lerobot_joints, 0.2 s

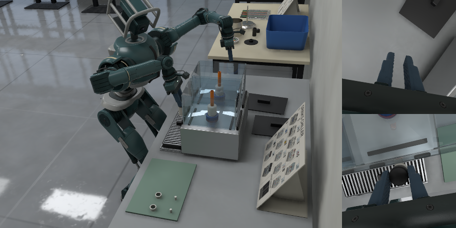R joints 129 55 -110 125 -80 77 53, 407 -191 239, 31 7 -95, 25 -97 1, 30. L joints 123 66 -106 109 -80 95 -109, 432 328 244, 13 4 -99, 49 -87 3, 18. Torso joints 266. Base. Camera 1195 -1468 1158, -46 70 -55, 85 51 -7
{"right_j1.pos": 129.1, "right_j2.pos": 54.9, "right_j3.pos": -110.3, "right_j4.pos": 125.3, "right_j5.pos": -80.1, "right_j6.pos": 77.3, "right_j7.pos": 53.1, "right_grip.pos": 27, "left_j1.pos": 123.1, "left_j2.pos": 66.2, "left_j3.pos": -106.1, "left_j4.pos": 108.9, "left_j5.pos": -79.8, "left_j6.pos": 95.1, "left_j7.pos": -108.8, "left_grip.pos": 16, "t1.pos": 266.5, "forward.pos": 0.0, "left.pos": 0.0, "turn_left.pos": 0.0}

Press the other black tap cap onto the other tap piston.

{"right_j1.pos": 128.2, "right_j2.pos": 55.2, "right_j3.pos": -110.8, "right_j4.pos": 125.8, "right_j5.pos": -81.0, "right_j6.pos": 76.5, "right_j7.pos": 53.5, "right_grip.pos": 0, "left_j1.pos": 123.0, "left_j2.pos": 66.0, "left_j3.pos": -106.1, "left_j4.pos": 108.7, "left_j5.pos": -79.8, "left_j6.pos": 95.0, "left_j7.pos": -108.9, "left_grip.pos": 16, "t1.pos": 266.2, "forward.pos": -0.1, "left.pos": 0.2, "turn_left.pos": 0.0}
